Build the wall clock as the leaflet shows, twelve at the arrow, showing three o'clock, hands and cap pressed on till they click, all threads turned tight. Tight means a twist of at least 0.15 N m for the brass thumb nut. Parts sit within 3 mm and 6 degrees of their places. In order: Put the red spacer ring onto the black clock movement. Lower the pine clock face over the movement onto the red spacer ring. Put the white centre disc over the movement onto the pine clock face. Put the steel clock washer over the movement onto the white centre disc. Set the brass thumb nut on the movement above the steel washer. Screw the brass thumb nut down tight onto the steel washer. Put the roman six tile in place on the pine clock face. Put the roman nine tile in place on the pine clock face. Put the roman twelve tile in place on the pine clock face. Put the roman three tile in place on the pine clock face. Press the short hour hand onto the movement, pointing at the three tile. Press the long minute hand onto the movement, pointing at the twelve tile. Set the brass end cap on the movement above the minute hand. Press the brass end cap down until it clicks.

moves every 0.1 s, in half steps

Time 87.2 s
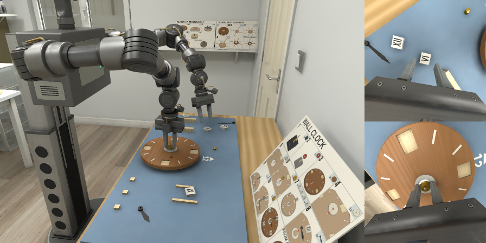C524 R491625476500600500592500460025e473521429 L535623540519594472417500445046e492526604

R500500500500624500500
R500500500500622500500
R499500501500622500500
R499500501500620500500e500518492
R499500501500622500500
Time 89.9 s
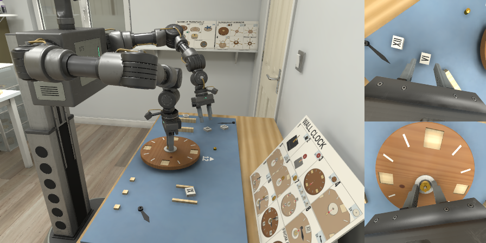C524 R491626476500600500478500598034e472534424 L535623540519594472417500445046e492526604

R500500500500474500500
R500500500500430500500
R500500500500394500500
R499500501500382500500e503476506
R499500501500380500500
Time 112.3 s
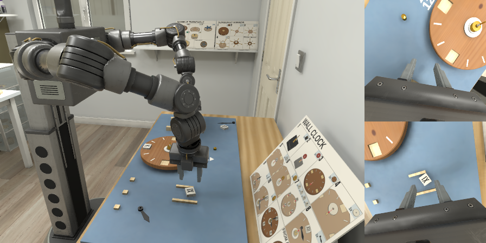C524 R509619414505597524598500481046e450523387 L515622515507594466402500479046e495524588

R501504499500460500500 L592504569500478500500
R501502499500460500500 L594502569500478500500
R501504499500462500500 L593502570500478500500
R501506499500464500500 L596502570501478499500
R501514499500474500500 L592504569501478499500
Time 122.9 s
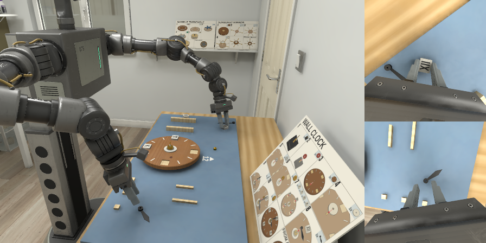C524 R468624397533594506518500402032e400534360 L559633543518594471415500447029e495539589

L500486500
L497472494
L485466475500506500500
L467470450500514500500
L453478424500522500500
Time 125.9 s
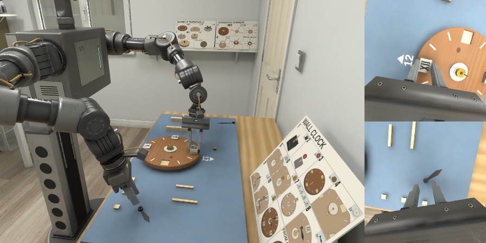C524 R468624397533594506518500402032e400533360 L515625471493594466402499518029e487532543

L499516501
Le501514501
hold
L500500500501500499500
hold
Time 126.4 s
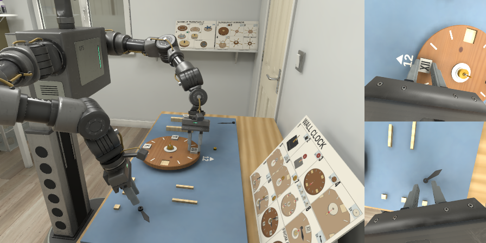C524 R468624397533594506518500402032e400533360 L515627471494594467402500518029e487534543

hold
L500500500500500500512
hold
hold
hold
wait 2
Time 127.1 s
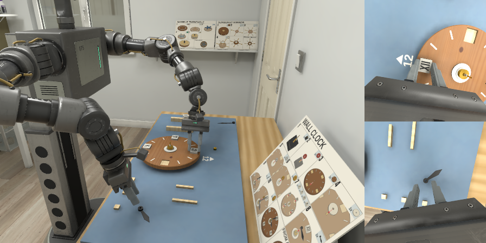C524 R468624397533594506518500402032e400533360 L515627471494594467402500518029e487534543

hold
hold
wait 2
L499482501
L497468509500500500505
L499466537497496500500
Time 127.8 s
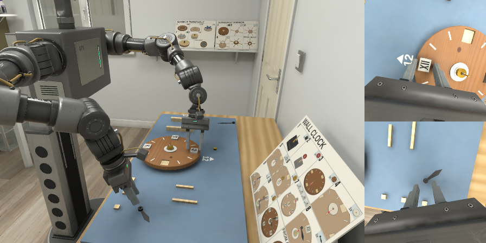C524 R468624397533594506518500402032e400533360 L515624471494594467402500518041e488532544

L497476571497492500500
L495490599497490500500
L493496613496488502500
L492502618496488502500
L492502618496488502500
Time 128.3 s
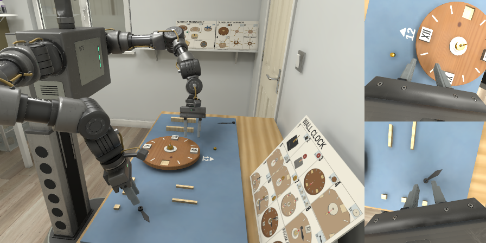C524 R468624398533594506518500402032e400533360 L514621492497593464400500510046e495527571

L492502618499488501500
L492504618499488501500
L492504618497488500500
L492504618497486500500e481494614
L493502619497486500500
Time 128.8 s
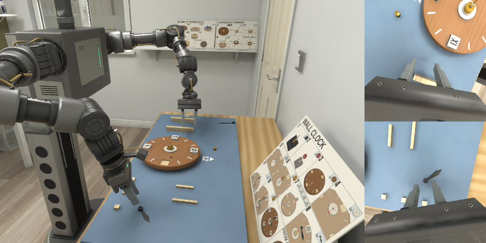C524 R468624397533594506518500402032e400533360 L512622520501592462400500499046e493526601

L492502618497488500500
L493504616497488500500
L493504616497488500500
L493502616497488500500
L493502616497488500500e439516604
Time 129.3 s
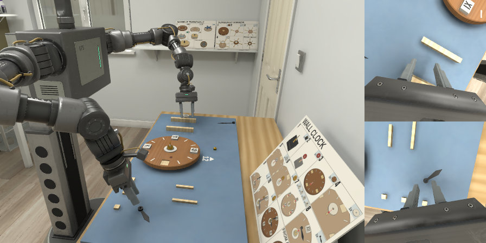C524 R468624397533594506518500402032e400533360 L510622552506591459401501487046e483526628

L492502618497486500500
L491504615497486500500
L493502608497488500500
L494502595497490500500
L495502570e451514550
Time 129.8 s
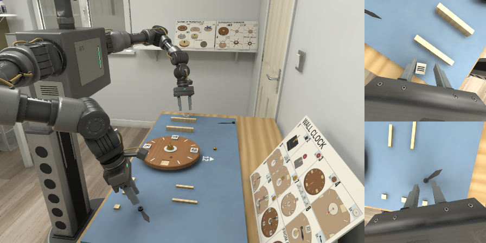C524 R468624398533594506518500402032e400533360 L508623580510590457403500477046e466529651

L497502544500496500500e467516532
L498502523e484508515
Le495502506
hold
hold
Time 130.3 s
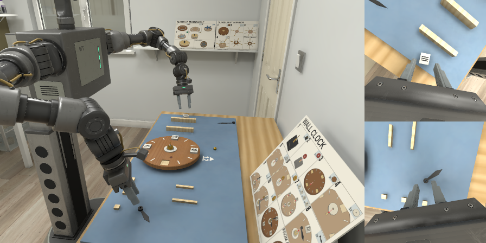C524 R468624397533594506518500402032e400533360 L508623586511590457403500475046e462531655

hold
L503508494
L504520490
L505530486
L507532484500498500500
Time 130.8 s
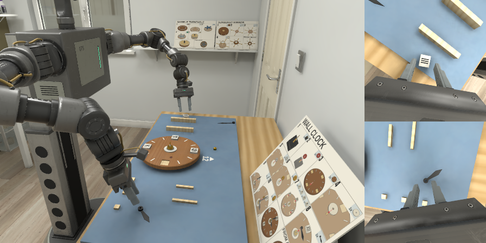C524 R468624397533594506518500402032e400533360 L509628584511590457403500475046e463533653

L505528486
L502522489
L503518491
L501516493
hold
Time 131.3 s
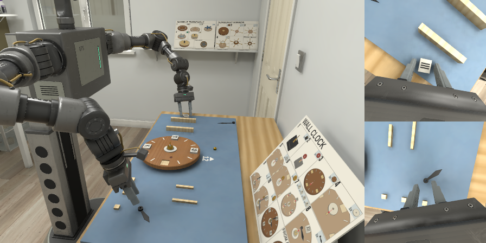C524 R468624397533594506518500402032e400533360 L509632581511590457403500474046e466536650

hold
L500500500
L500500500500500500460
L500500500500500500460
L500500500500500500460
L500500500500500500460
hold
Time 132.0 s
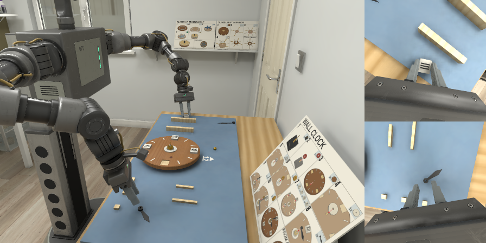C524 R468624397533594506518500402032e400533360 L509633581511590457403500474029e467537650

hold
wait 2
L500484500
L498466496
L496448475500502500500
L491442451500506500500
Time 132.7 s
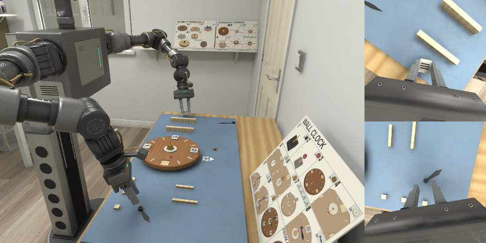C524 R468624398533594506518500402032e400533360 L509626578511590457403500475029e466534650

L487454420500508500500e537470460
L482472399501510501500
L480484386501512501500
L480484383500512500500
L479486385497512500500
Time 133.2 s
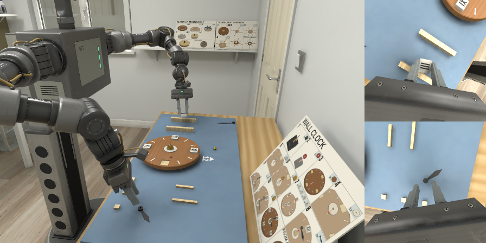C524 R468624397533594506518500402032e400533360 L505619552507590457401500484029e478529636

L479486385497510500500
L479486385500510500500e550490408
L480484383500510500500e547488399
L480484383500512500500e541488394
L479484385500512500500
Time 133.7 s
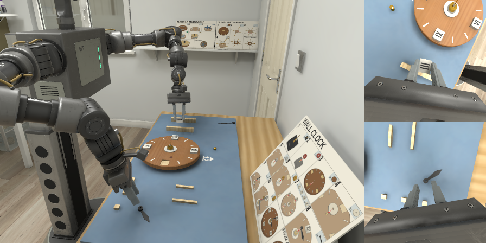C524 R468624397533594506518500402032e400533360 L499616524503590456400500493029e490528613

L479486385500512500500
L479486388499510499500
L480484386499510499500
L480484386500510500500
L479484385500512500500e503488388
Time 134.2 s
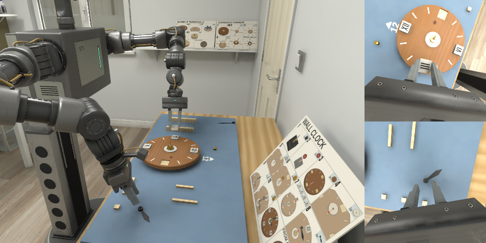C524 R468624397533594506518500402032e400533360 L494612495498590456400500502029e495527586

L479486385500512500500
L480484386499512499500
L480484386499510499500
L480484386499510499500
L480490389500510500500
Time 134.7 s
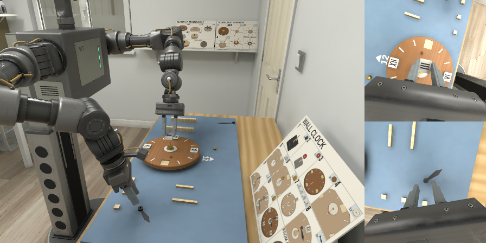C524 R468624397533594506518500402032e400533360 L489609467494590457401500512029e492525558

L482504399500510500500
L484522414500508500500
L489544441499506499500
L494556465
L499554486
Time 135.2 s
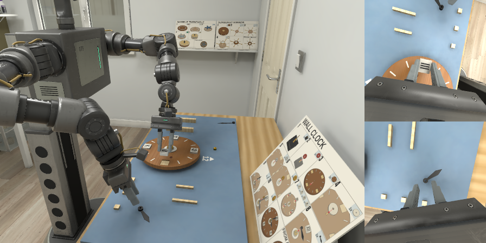C524 R468624397533594506518500402032e400533360 L486617451492590457402500518029e485532539

L500540497
L499522501
hold
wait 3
L501500501
L503500503
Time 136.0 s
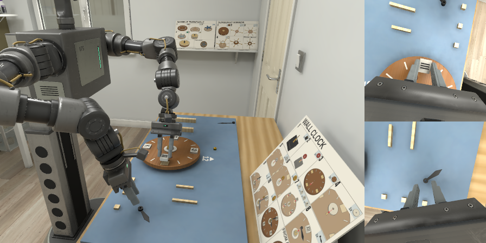C524 R468624397533594506518500402032e400533360 L486621450492590457402500518029e485535538

hold
hold
hold
L497506500
L497512500
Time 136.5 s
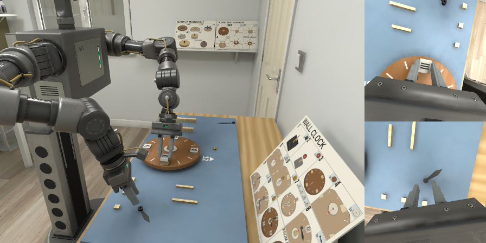C524 R468624397533594506518500402032e400533360 L486622451492590457402500517029e485536538

L497518500
L499520501499500501500
L499518501
L500514500
L500508500
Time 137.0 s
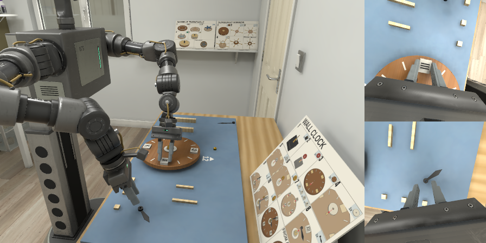C524 R468624397533594506518500402032e400533360 L486626451492590456402500518029e485539538

hold
hold
hold
L499500501500500500512
hold
hold
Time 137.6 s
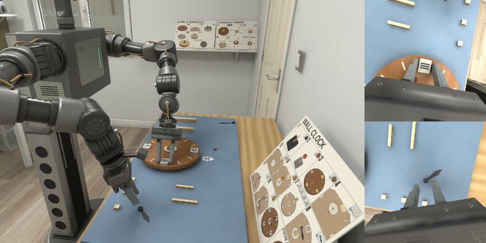C524 R468624397533594506518500402032e400533360 L486626451492590456402500518041e485539538

L500498500
hold
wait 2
R503510500 L501486501
R507520501 L502472507500498500500
R511530502 L508464532501492499500
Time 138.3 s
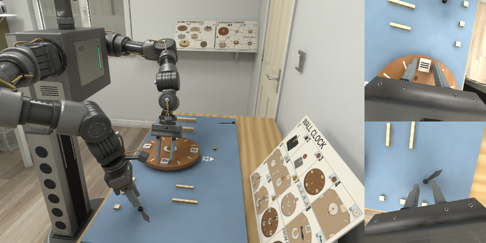C524 R469627397533594506518500402032e401534360 L486623451492590456401500517041e485538539

R513532501 L514466562503482500500
R511530502 L520472590503474500500
R507522504500500497500 L521480607504468501500e533472594
R506518503 L524484615504466501500
R504514501500500500468 L523484614504466501500
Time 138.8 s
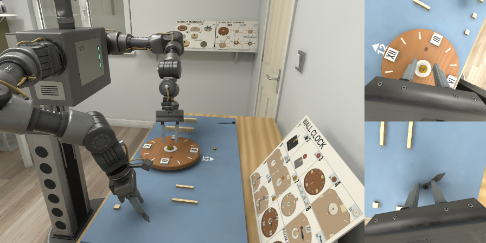C524 R471633398534594506518500402032e404536361 L491617475503591458400500492041e492531558

R504510501500500500500 L524486612504468501500
L525486611504468501500
L525486614504466501500
L523486614504466501500
L523486614504468501500e496476589
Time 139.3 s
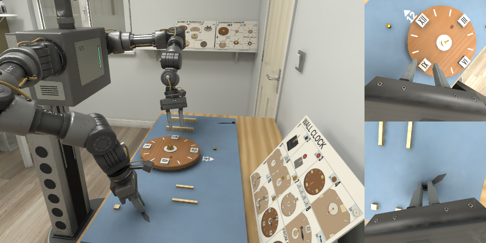C524 R472634398534594506518500402014e405537361 L497613503513592463407499464041e495527583

L523486614504468501500e492476588
L523484614504466501500e488476587
L523486614503466503500e482480593
L523486614504468504500
L523486614504468504500
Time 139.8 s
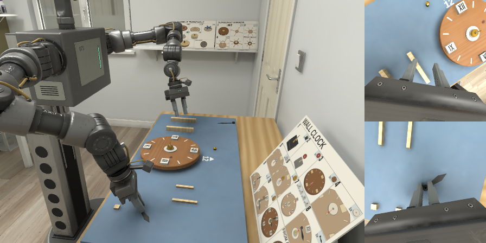C524 R472634398534594506518500402014e405537361 L503610531521593471420499440041e492522605

L523484614504466501500
L522486611504468501500
L521486604503470503500
L516490589503474503500e468486561
L512492566501480501500
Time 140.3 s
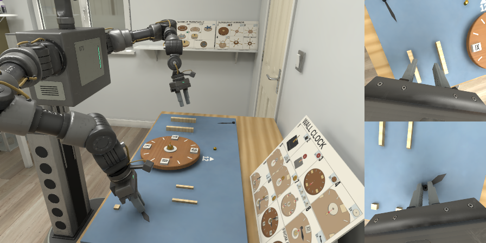C524 R472634398534594506518500402014e405537361 L508607556526594479438499422041e484519625

L509494544503488500500
L504496520501494501500
hold
L500500500
hold
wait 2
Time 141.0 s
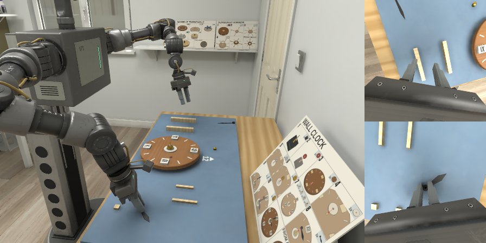C524 R472634398534594506518500402014e405537361 L509606560526595481441500419041e481518629

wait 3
R500486500 L499502499500492500500
R500472506500502500500 L499502499500484500500
R508462527500508500500 L500502497500474500500
R513464553500514500500e549480512 L500502497500468500500
R521472580499522501500e586478528 L500502497500466500500
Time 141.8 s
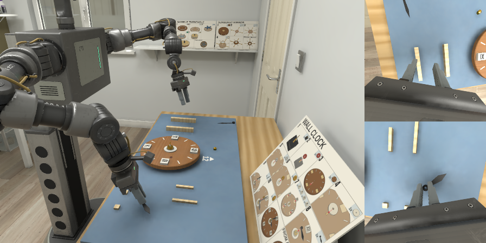C524 R473628403535594505513500401014e408535362 L508606559529595485454500411041e483517626

R526480595499526501500e618480544 L499504499500464500500
R526484604500528500500e631482559 L499508499500466500500
R525486602500528500500e633484574 L497518500500470500500
R528478605500530500500e636476594 L501516499501482499500
R526482604500530500500e639472612 L499522499
